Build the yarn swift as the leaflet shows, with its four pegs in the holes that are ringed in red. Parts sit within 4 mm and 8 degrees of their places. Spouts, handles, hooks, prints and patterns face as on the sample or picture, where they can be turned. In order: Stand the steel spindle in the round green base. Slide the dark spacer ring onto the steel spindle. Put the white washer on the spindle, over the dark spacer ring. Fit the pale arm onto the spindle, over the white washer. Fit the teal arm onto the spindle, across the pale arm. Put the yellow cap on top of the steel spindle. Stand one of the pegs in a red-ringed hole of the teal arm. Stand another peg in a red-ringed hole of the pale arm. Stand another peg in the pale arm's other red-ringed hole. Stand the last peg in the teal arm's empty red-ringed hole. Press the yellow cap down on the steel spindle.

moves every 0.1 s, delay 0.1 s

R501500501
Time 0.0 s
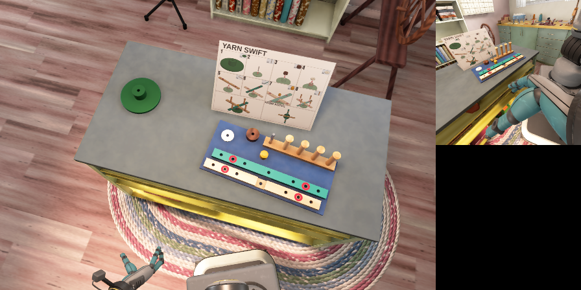C570 R447734259474569568596520517080t513490603i518589604m503590605e507673234

Rm500499500
Ri498500500m500484499
R501499501i496500500m500463488
Ri496500500m501452468
Ri497500500m502462463
Rm502482471
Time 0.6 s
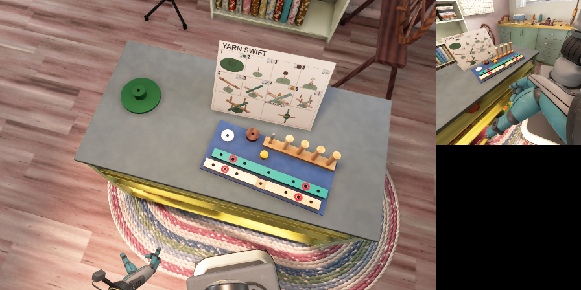C570 R447734259474569568597520517065t513490603i514589604m504546586e507673234

hold
Rm500498494
Rm500500496
B501502498
B505509494
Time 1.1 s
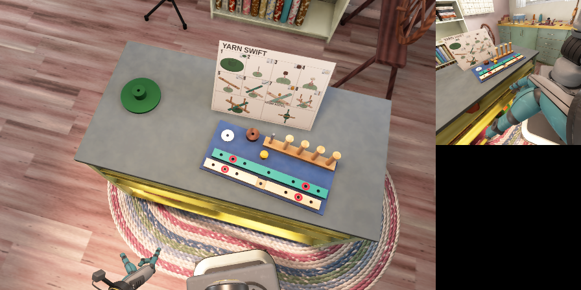C570 R447734259474569568597520517060t513489603i513589604m505536564e507673234

B510518488
B515527481
B519535475
B524543470
B528549465
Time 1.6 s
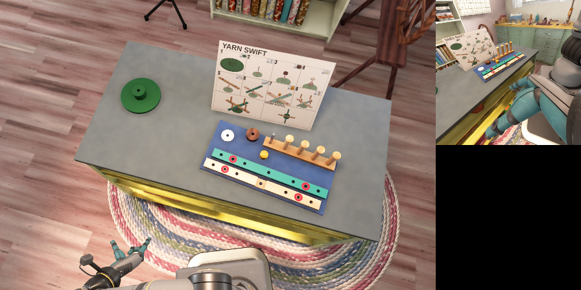C570 R438734268478569569597520511061t513489603i513589604m505537563e497673239

B531555461
B533559458
B535562456
B536563455
B537563455
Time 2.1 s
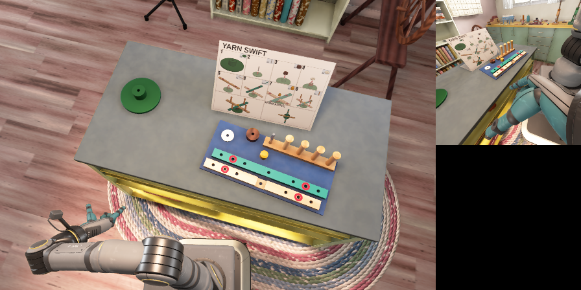C570 R416734293488569572598520497061t513489603i513589604m505537563e472673254

B536561456
B534559458
B531556460
B529551464
B525544468
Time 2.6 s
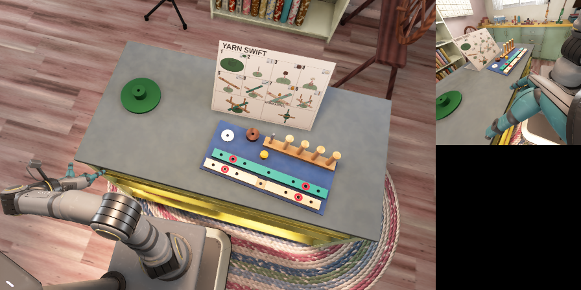C570 R396734325500569572596520481061t513489603i513589604m505537563e443672280

B521537474
B516529479
B511520486
B506511492
hold
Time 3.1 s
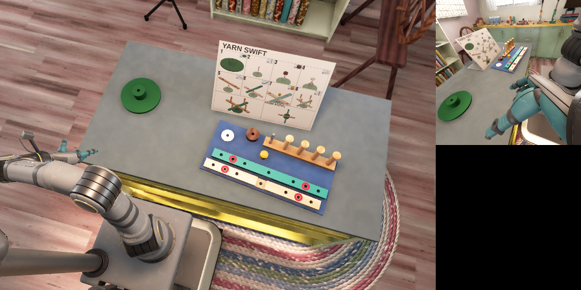C570 R390734339505569572595520474061t513489603i513589604m505537563e434672290

hold
hold
hold
hold
R502500501
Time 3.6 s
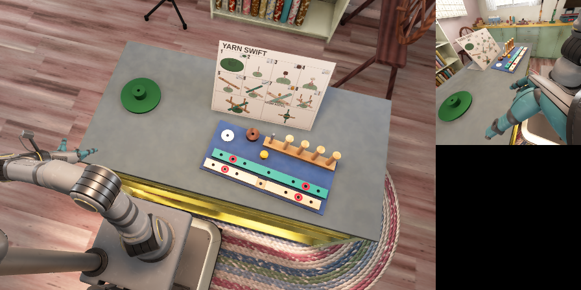C570 R390734339505569572594520474061t513489603i513589604m505537563e434673291

R504503502500503503500
R507508506501508507500
R511514511503515513500
R516521516504523519500
R522527520506532525500
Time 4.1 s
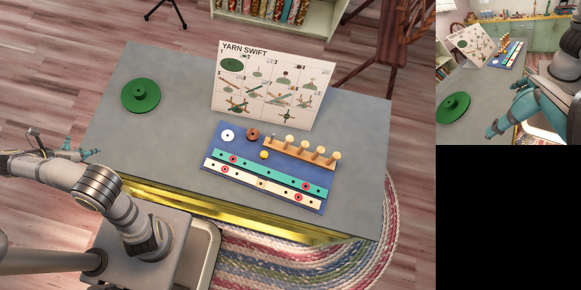C570 R393738342507568573587531463061t513489603i513589604m505537563e435673291

R527533523508542530500
R532537525510552534500
R535539528513563538500
R539539531515574541500
R543537535518585543500
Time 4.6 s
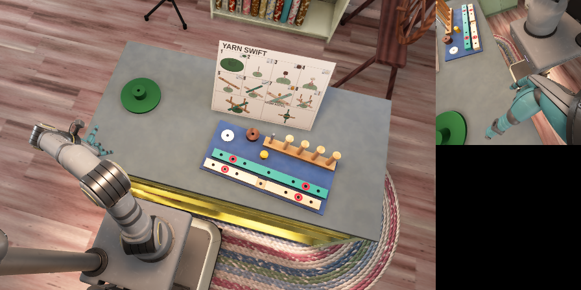C570 R406753352529566569518567428061t513489603i513589604m505537563e440673294

R548534539519594545500
R555528546521603546500
R565521552523610547500
R577512556524616548500e527500497
R589505554524617548500e527500495
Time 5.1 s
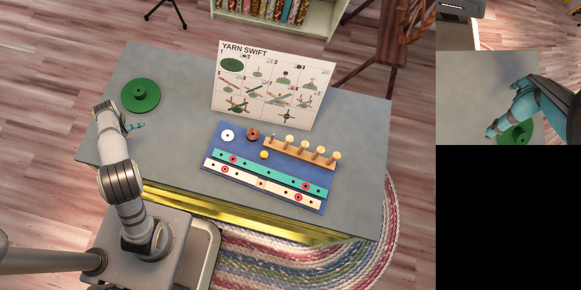C570 R428765369552582522415551512061t513489603i513589604m505537563e448673295

R598500547524616549500e526500494
R607496537525612549500e523500492
R616492525528608548500e522500491
R626489510531604545500
R633486494534598541500e518500489
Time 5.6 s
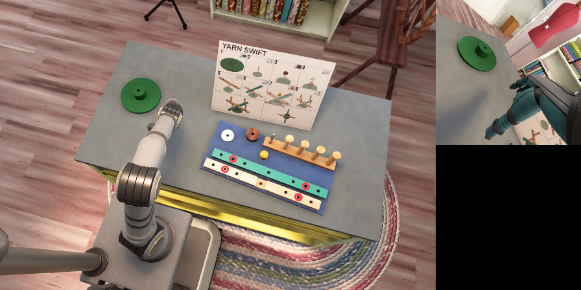C570 R469764385498600509514492599061t513489603i513589604m505537563e458673292

R634485476536592536500e516500489
R629484460537584530500
R619484446537577523500
R605486437535568517500
R587488435531558512500
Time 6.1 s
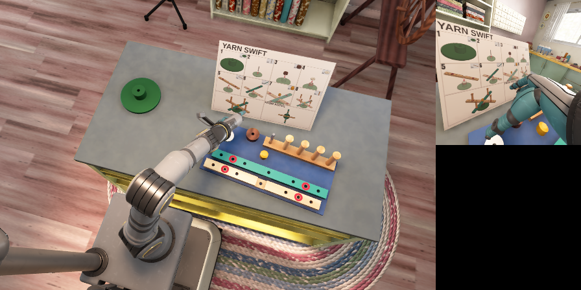C570 R520757373500578563598488515061t513489603i513589604m505537563e464673288

R569490438527548508500
R552492447521538504500
R535495459515528502500
R520497475509517501500
R509499488
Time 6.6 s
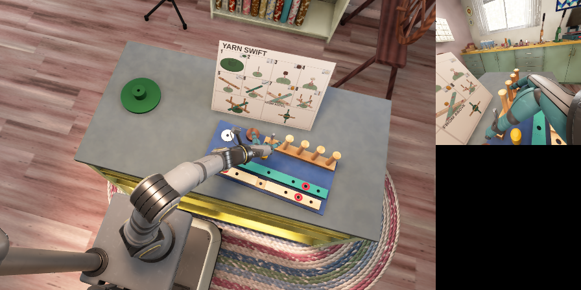C570 R543754353532558575592499461061t513489603i513589604m505537563e467673286

hold
R501500500
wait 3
R500503501t500501500i500499500
R500508502t500506501i499494501
R501516502t500511501i500489501
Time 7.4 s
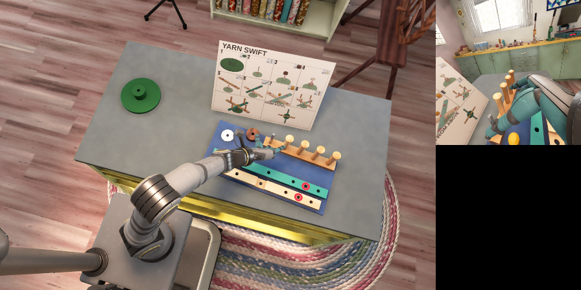C570 R544754352534557575591500459060t513490603i513588604m505537563e467673286

R502524503t500515501i500485501
R503532505t500513500i500487500
R503537506t500512500i500487500
R503536507t500513500i500488500
R503530507t500514500i500487500
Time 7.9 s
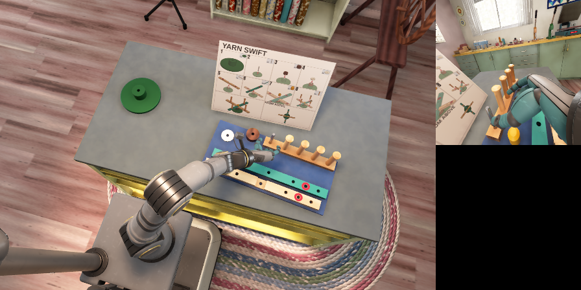C570 R545765353533558575591500459032t513508604i513568605m505537563e476679292

R503521506t500511500i500490500
R502513505t500508500i500495500
Rt500502500i500497500
R501502502t500499500i500499500
Rt500508498i501490498m500500499
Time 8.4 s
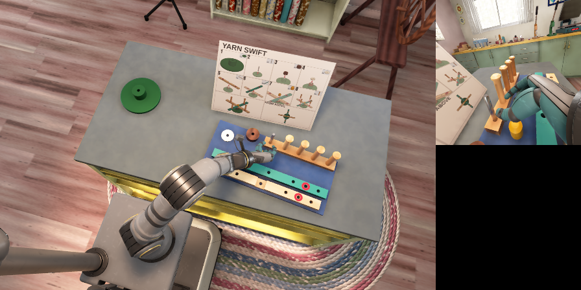C570 R546772355534558575591500459013t513521605i513558605m505537563e480682295

Rt500502500i500499500m500500499
Rt501509498i501493498m500500499
Rt500498501i499504501m500500501
Rm500500501
R500500500i499505501
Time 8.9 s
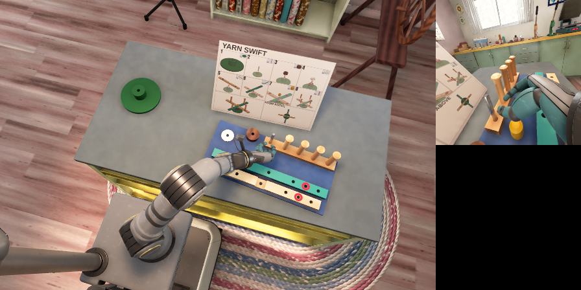C570 R546772356534558575591500459005t513526604i514552604m505537562e480683295

hold
hold
R502503503
R504507507
R507514514
R510519520
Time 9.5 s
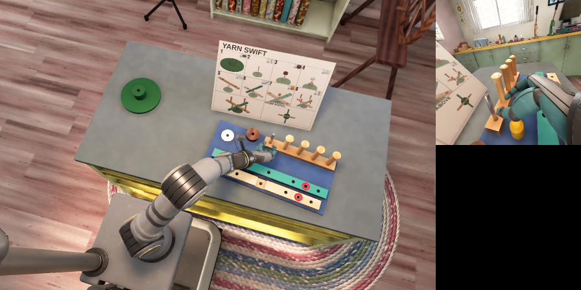C570 R547774357533558575591500459011t513523605i513556605m505537563e482684296

R510521521
R509519519e516521512
R506514514
R504509509
hold
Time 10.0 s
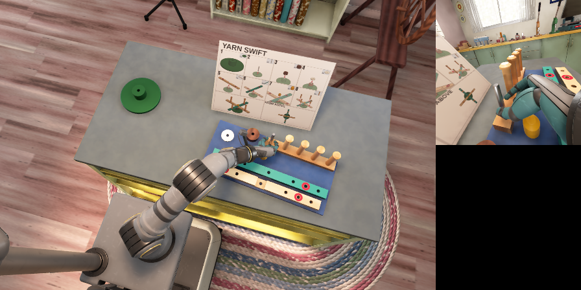C570 R550781364534558575591500459011t513523605i513556605m505537563e487692301

R501501502
hold
Rt500504500i500498500
Rt500506500i500496500
Rt500506500i500496500
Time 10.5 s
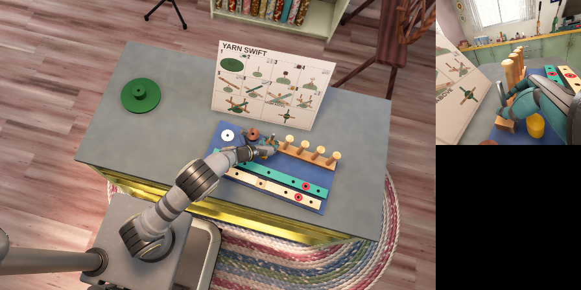C570 R550782365533558575591500459008t513525605i513555605m505537563e488692301

R500500500t500506500i500495500
Rt500506500i501495500
Rt500505500i501495500
Rt500502499i500498499
Rt500506498i500494498m500500498
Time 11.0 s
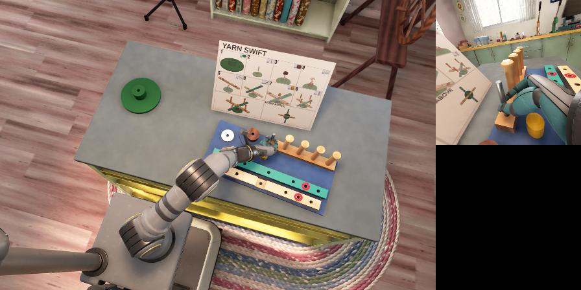C570 R550782365533558575591500459001t513530605i513551606m505537563e488692301

Rt500509496i501492497m500500497
hold
Rt501509497i502492497m500500497
Rm500500497
Rt501508498
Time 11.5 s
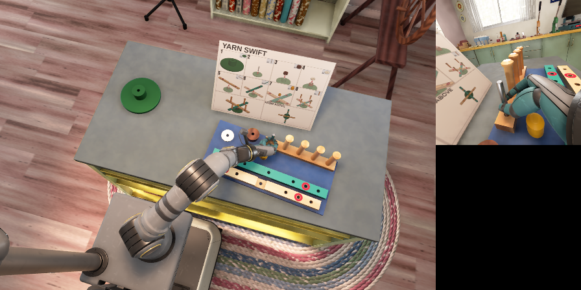C570 R550782365533558575591500459000t513531604i514550605m505537559e488692301

Rm500500497
hold
hold
R500497500i500492498m500500498
R500495500
R500490500
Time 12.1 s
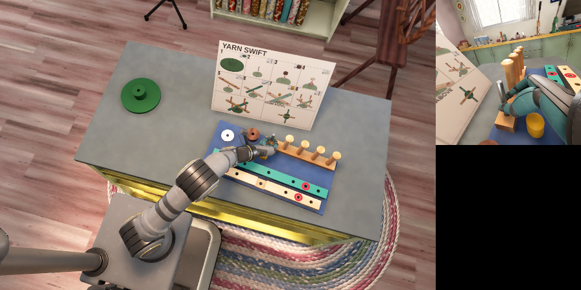C570 R550781365533558575591500459000t513531605i513551605m506537555e487692301

R499486500t501508497m500500498
R496481502
R491478504500499500500
R481477509500497500500
R469479514500495500500
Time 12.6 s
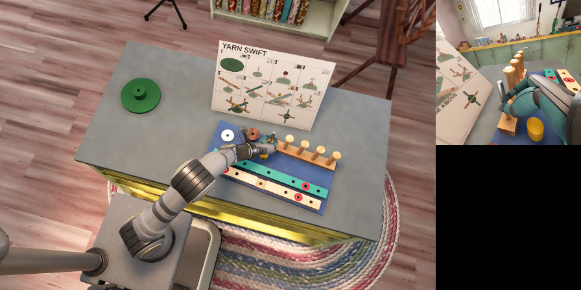C570 R549775365533557575591500459000t513531604i513551605m506537553e483687299

R455483520500493500500
R444487525500491500500
R438490527501490500500
R434492529501489500500
R433494529500489500500
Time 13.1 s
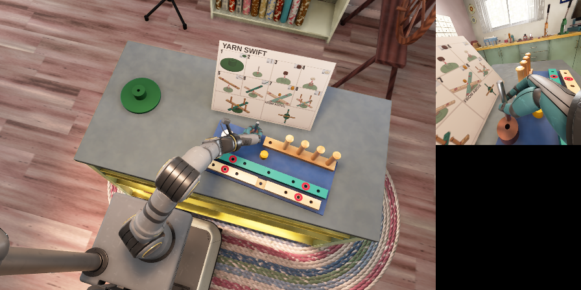C570 R531769373526557578595500468000t513531604i513551605m506537553e476682299

R433496529500488500500
R433497529500488500500
R433498529500487500500
R432498529500487500500e489501510
R432498529500487500500
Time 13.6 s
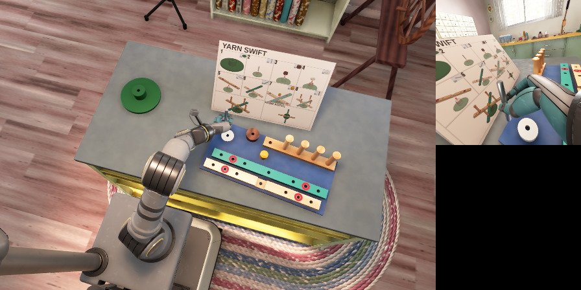C570 R503767384513557581599500484000t513531604i513551605m506537553e468680302

R433499528500487500500
R433498529501487500500
R433498529501487500500
R433498529501487500500
R433498529500488500500
